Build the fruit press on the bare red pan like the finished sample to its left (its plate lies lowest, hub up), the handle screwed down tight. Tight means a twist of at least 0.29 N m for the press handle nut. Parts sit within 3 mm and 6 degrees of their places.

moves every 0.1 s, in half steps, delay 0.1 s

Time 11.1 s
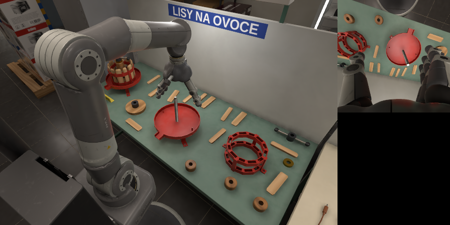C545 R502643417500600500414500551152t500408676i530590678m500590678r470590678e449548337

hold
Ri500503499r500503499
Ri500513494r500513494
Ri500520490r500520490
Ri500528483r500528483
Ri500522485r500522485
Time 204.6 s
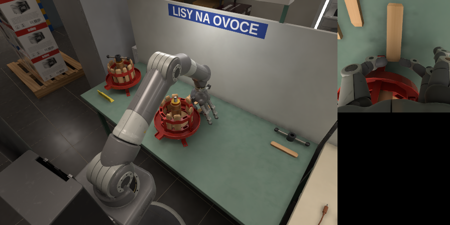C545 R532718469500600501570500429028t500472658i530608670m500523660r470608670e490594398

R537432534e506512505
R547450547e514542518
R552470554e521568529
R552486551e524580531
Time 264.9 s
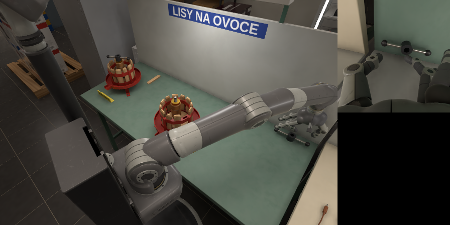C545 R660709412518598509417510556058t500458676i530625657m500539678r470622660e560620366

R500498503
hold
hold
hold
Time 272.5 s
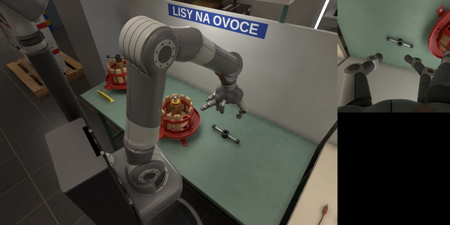C545 R560667413519598509418511556058t500458676i530625657m500540678r470625657e485549348

R486456489
R495478493
hold
hold
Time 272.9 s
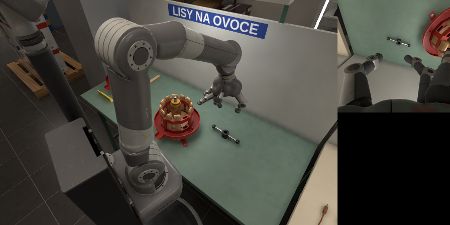C545 R556656410518598509417510556058t500458676i530625657m500540678r470625657e475548345

hold
hold
B500500503
B500500508
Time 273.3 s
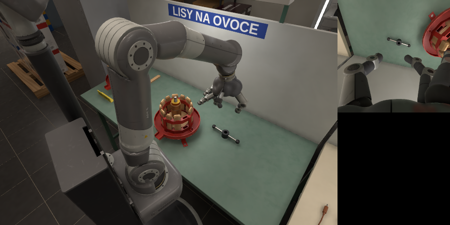C545 R556656410518598509417510556058t500458676i530625657m500540678r470625657e476548345

B500500515
B500500521
R499500502 B500500527
B500500532
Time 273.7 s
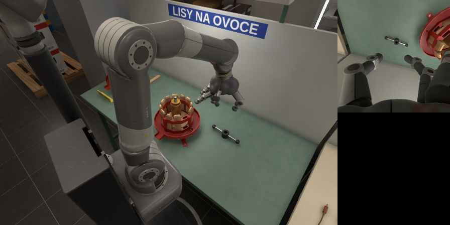C545 R553656414518598509415510552058t500458676i530625657m500540678r470625657e475548346

B500500538
B500500543
B500500548
B500500552
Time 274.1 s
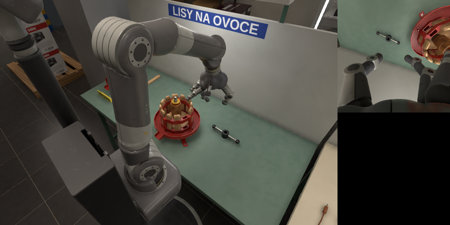C545 R542656425517598511410510542058t500458676i530625657m500540678r470625657e473548348

B500500557
R497500500 B500500561
B500500565
B500500569
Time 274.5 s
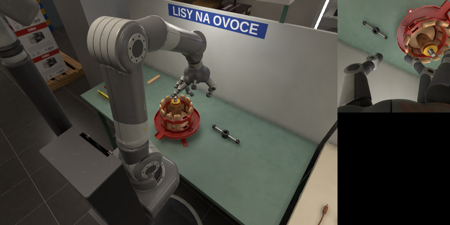C545 R525656438514598514404510526058t500458676i530625657m500540678r470625657e470548350

B500500572
B500500575
B500500577
B500500580
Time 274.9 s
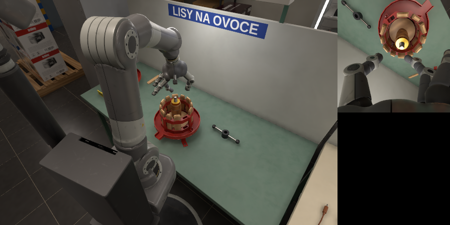C545 R499656450511598517401510504058t500458676i530625657m500540678r470625657e465548353

B500500581
B500500582
R500500500502498501500 B500500583
B500500584
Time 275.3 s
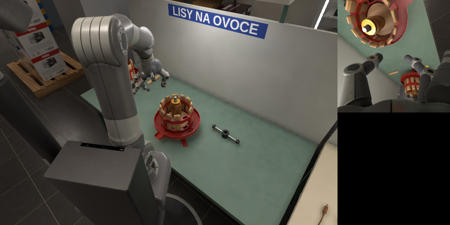C545 R468656457507598519403510479058t500458676i530625657m500540678r470625657e460548354

R500500500500500500500 B500500584
B500500584
B500500583
B500500582
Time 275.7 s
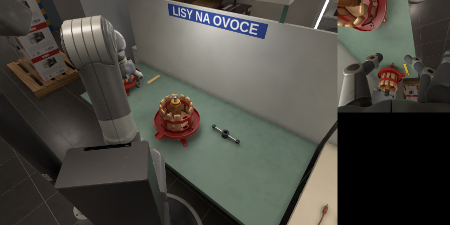C545 R435656456501598520411510455058t500458676i530625657m500540678r470625657e453548354

B500500580
B500500577
B500500574
B500500572
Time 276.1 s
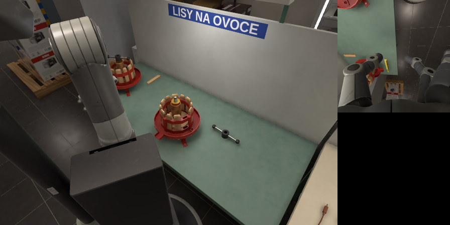C545 R405656446496598520425510434058t500458676i530625657m500540678r470625657e448548352

B500500569
B500500564
R502498501 B500500560
B500500557
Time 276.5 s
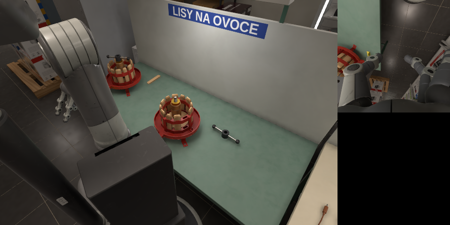C545 R381656433492598518441510420058t500458676i530625657m500540678r470625657e443548350

B500500552
B500500547
B500500542
R502500501 B500500536
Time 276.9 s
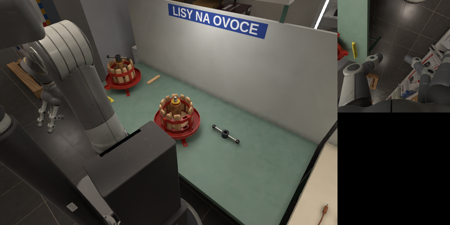C545 R366656419489598517455510411058t500458676i530625657m500540678r470625657e440548347

B500500531
B500500525
B500500519
B500500514
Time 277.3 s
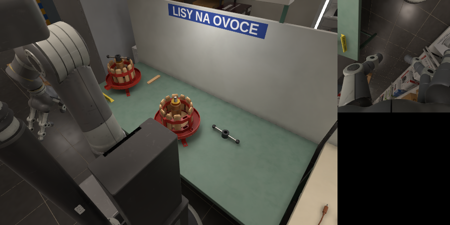C545 R358656410487598516464510407058t500458676i530625657m500540678r470625657e439548345

R502500501 B500500508
B501500502
B507500500
B515500500
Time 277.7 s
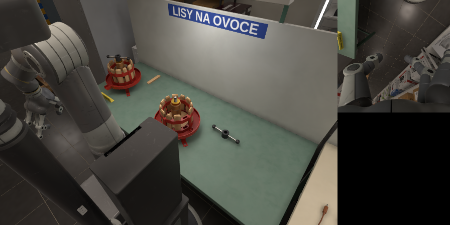C545 R356656407487598515466510406058t500458676i530625657m500540678r470625657e438548345

B524500500
B533500499
B541500499
B548500499
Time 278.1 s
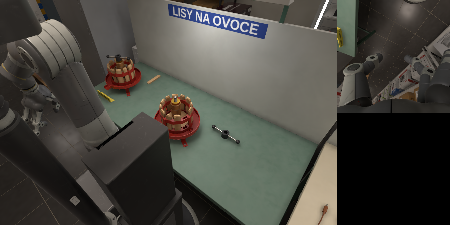C545 R348656414487598516466510406058t500458676i530625657m500540678r470625657e431548352

B554500500
B559500500
B563500500
B566500500
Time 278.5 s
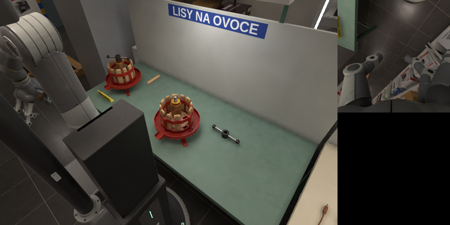C545 R331656429487598515466510406058t500458676i530625657m500540678r470625657e413548367

B567500500
B568500500
B568500500
B566500500
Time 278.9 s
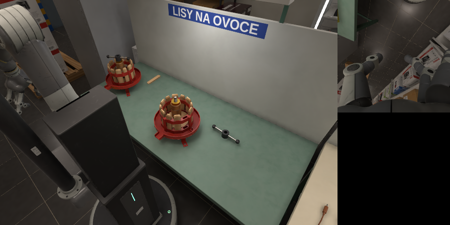C545 R308656449487598515466510406058t500458676i530625657m500540678r470625657e391548387

B563500500
B558500499
B553500499
B547500500
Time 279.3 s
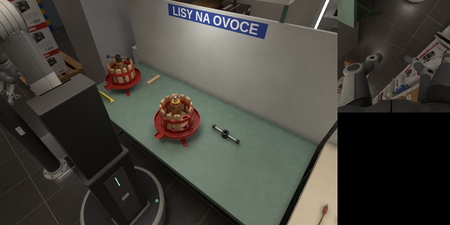C545 R289656466487598515466510406058t500458676i530625657m500540678r470625657e370548405

B540500500
B532500500
B524500500
B516500500
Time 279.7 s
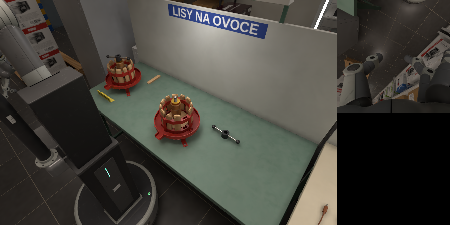C545 R273656480487598515466510406058t500458676i530625657m500540678r470625657e356548418

hold
B501500497
B499500490
B500500481
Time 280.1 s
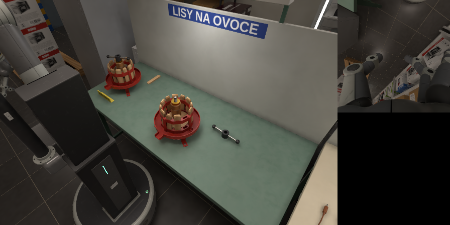C545 R271656483487598515466510407058t500458676i530625657m500540678r470625657e353548420

B500500473
R502500501 B500500466
R502500501 B500500459
B500500452
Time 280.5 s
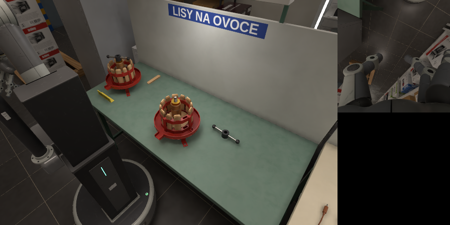C545 R277656491488598516459510409058t500458676i530625657m500540678r470625657e354548422

R500500503500502500500 B500500446
R502500501 B500500440
B500500435
B500500430
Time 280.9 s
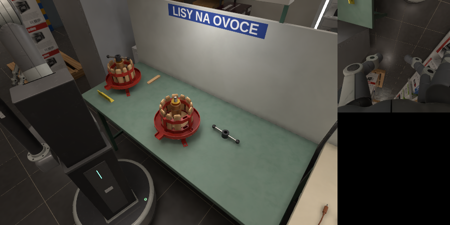C545 R292656505491598518444510418058t500458676i530625657m500540678r470625657e357548424

B500500427
B500500424
B500500421
R503500500 B500500419
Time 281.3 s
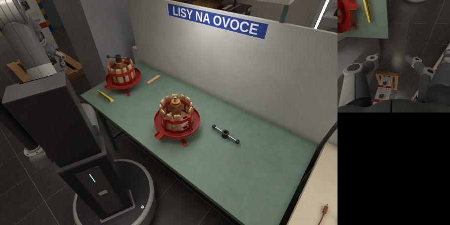C545 R317656520495598520427510432058t500458676i530625657m500540678r470625657e362548427

B500500419
B500500419
B500500419
B500500421
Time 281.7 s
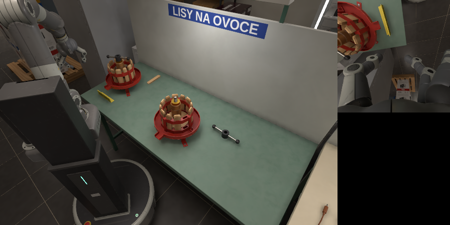C545 R347656530500598520412510453058t500458676i530625657m500540678r470625657e368548429

B500500423
B500500426
B500500430
B500500435
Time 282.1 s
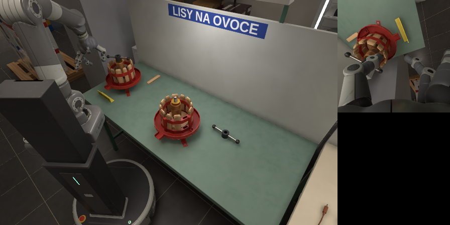C545 R378656533505598519404510475058t500458676i530625657m500540678r470625657e373548429

B500500440
R499500502 B500500446
B500500452
B500500459
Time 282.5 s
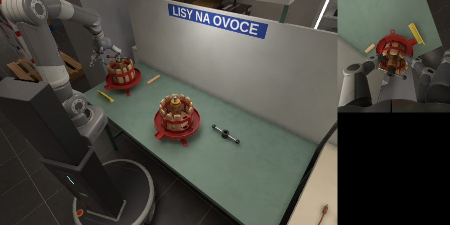C545 R401656529509598518401510493058t500458676i530625657m500540678r470625657e378548429

R498498499 B500500466
B500500474
R497500500 B500500481
B500500489
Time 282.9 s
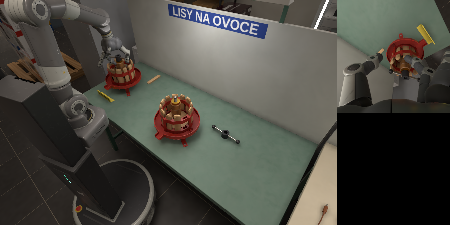C545 R414656526511598517401510504058t500458676i530625657m500540678r470625657e380548428

hold
hold
B500500500
Rt500496502m500504501
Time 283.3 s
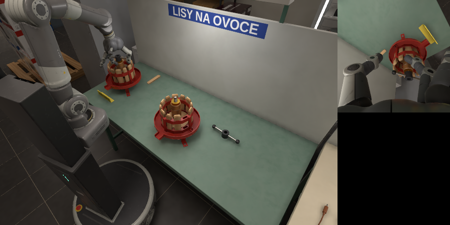C545 R416656525511598517401510506058t500458676i530625657m500540678r470625657e380548428

Rt500485504m500518503
Rt500467504m500533503
Rt500457500m500537500
Rt500464497m500533497
Rm500521496
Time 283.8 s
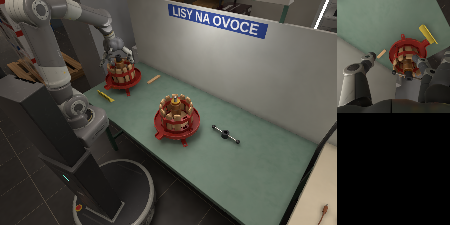C545 R417656525511598517401510506116t500430681i530625657m500570682r470625657e380548428

Rt500490496
Rt500494498
Rt500498499m500499500
R506500502t500508499m500490500
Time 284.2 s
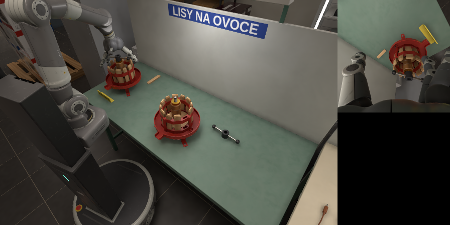C545 R417656525511598517401510506152t500409677i530625657m500590678r470625657e380548428

R516500505500502500500t500512500m500488500
R527500508499504502500t500510499m500490499
R534500512499506502500t500508499m500490499
R544500515499508502500t500507499m500489499
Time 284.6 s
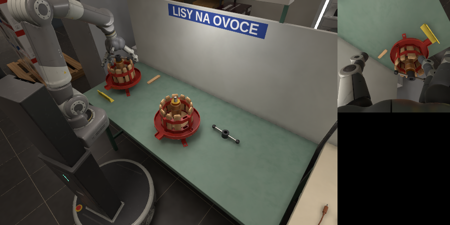C545 R420656526511598516401510508136t500419677i530625657m500578678r470625657e382548430

R555500518499510502500t500507500m500488500
R561500520499510502500t500507500m500488500
R565500521500510500500t500507500m500487501
R567500522500510500500t500508499m500488500
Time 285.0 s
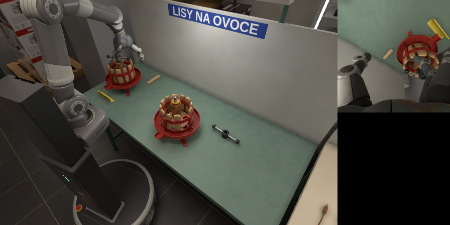C545 R431656530511598514401508514115t500426676i530625657m500564678r470625657e389549436

R567500522499510502500t500508499m500488500
R567502522499512502500t500509500m500488498
R565502524500512500500t500509500m500488492
R559506526500512500500t500510500m500488487
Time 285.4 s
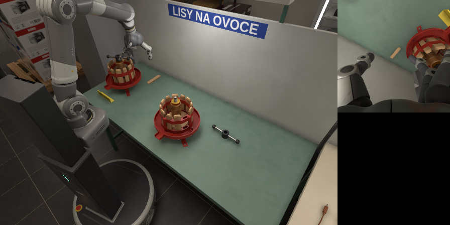C545 R446657534510599512403507523091t500435676i530625657m500549678r470625657e398552443

R553512526499512502500t500510500m500488485
R548518530499510502500t500510500m500489489
R544522532500510500500t500510497m500490495
R534530534500510500500t500512490m500492498
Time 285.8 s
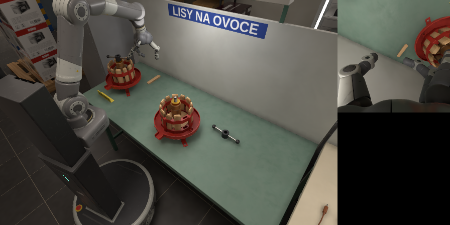C545 R458659540510599510405506531064t500446676i530625657m500533662r470625657e406557452

R524538537502510501500t500512486
R517544539500512503500t500512485
R512546540499512502500t500511490m500499500
R509550543500510500500t500508495
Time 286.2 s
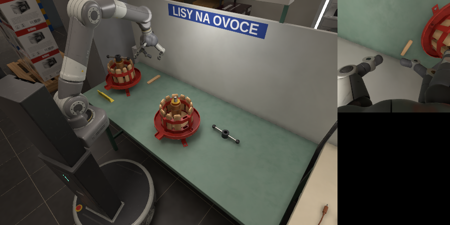C545 R465667548509599509408505539041t500462663i530625657m500526660r470625657e413564461

R507554543500510500500t500506499
R504556544502510501500t500505500
R504556544502510501500t500499501
R504554544502512501500t500503500
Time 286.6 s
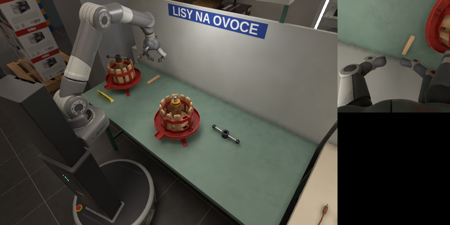C545 R466679558509599507412504547032t500470658i530625657m500525660r470625657e418573472

R504554544500512503500t500502500
R504556544500510503500
R505556545500510500500
R504556544500510500500
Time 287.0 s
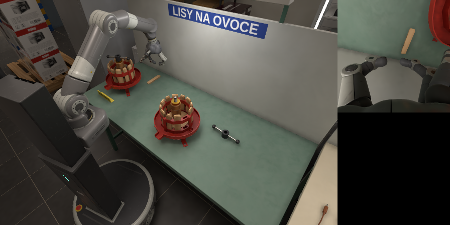C545 R467690567507600506416503553030t500472658i530625657m500525660r470625657e422584482

R504556544502510501500
R507554543502510501500
R504554544502510501500
R502554542502510501500
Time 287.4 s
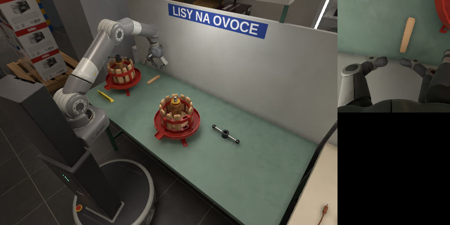C545 R468704578506600505421502561029t500472658i530625657m500525660r470625657e424598492

R503550541502510501500
R504542534502510501500
R505536527502508501500
R504526521502504501500
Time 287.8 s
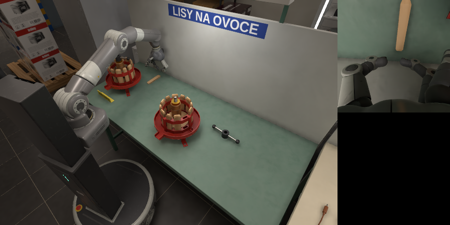C545 R469715586505600505426501567029t500472658i530625657m500525660r470625657e424614499

R502520517500502500500
R500512510500502500500
hold
hold
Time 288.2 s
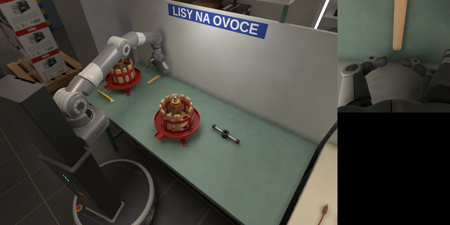C545 R469720590505600504428500569029t500472658i530625657m500525660r470625657e424622502

hold
hold
R484500498
R469500494501498498500
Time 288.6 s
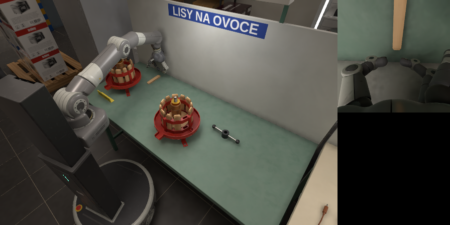C545 R469720590505600505428500569029t500472658i530625657m500525660r470625657e424622502

R477498494
R492498497
hold
hold
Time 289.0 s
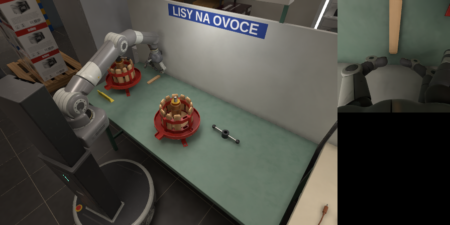C545 R465720589506600505427500569029t500472658i530625657m500525660r470625657e423617501

R500512500
R500526500
R500536500500500503500
R502534501
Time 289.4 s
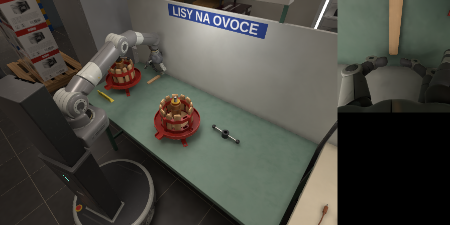C545 R465723589505600505427500569029t500472658i530625657m500525660r470625657e423619502

R501528498500500500500
R500518500
R500508500
R500504500
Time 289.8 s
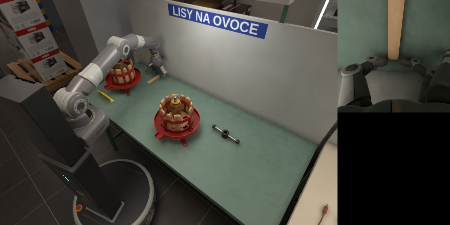C545 R465729589504600505427500569029t500472658i530625657m500525660r470625657e424623502

R500500500
hold
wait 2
Rt500504500m500495500
hold
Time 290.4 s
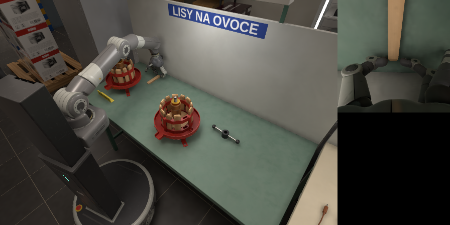C545 R465729589504600505427500569029t500472658i530625657m500525660r470625657e424623502

Rt500504500m500495500
Rt500504500m500495500
Rm500495500
Rt500503500m500495500
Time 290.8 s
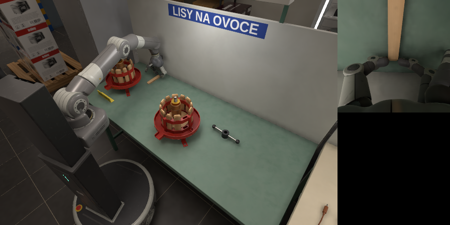C545 R465729589504600505427500569021t500476658i530625657m500520660r470625657e424623502

Rt500500499i500499501m500498499r500499501
Rt500501498i500494505m500497498r500494505
R502498501i500493506r500493506
R503488502t500503498i500493506m500496498r500492506
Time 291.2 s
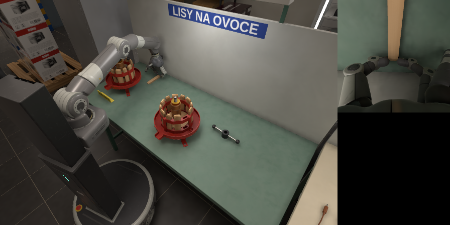C545 R465729589504600505427500569018t500477658i530624658m500518660r470623658e424623502

R505472504t500503499i500492506r500492506
R506456505r500492506
R505440504
R498426499i500495503r500496503
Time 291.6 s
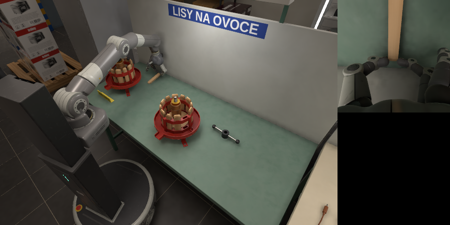C545 R466723590505600505427500569018t500477658i530614665m500518660r470613666e424621502

R490422490
R479424478499500502500
R466438466495500503500
R451456449493500505500
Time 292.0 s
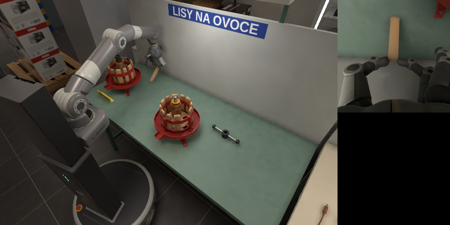C545 R465709589505600505427500568018t500477658i530610668m500518660r470610668e422608498

R446476442493500505500
R452490447495500503500
R466500463496500505500
R477504477496500505500
